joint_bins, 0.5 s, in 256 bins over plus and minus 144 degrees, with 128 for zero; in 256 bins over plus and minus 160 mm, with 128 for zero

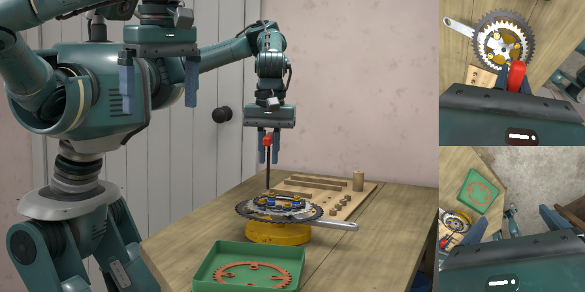R joints 147 57 -129 83 -63 105 -138, 436 -400 1206, 0 1 -100, -39 -92 0, 110. L joints 112 21 -107 95 110 -80 -8, 450 49 1030, 0 0 -100, -98 -21 0, 18. Torso joints 405. Base. Camera 945 -1261 1339, -42 89 -20, 90 43 1

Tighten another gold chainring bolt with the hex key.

128 128 128 128 128 128 128 255 132 130 123 130 131 131 172 0 128 128 128 128
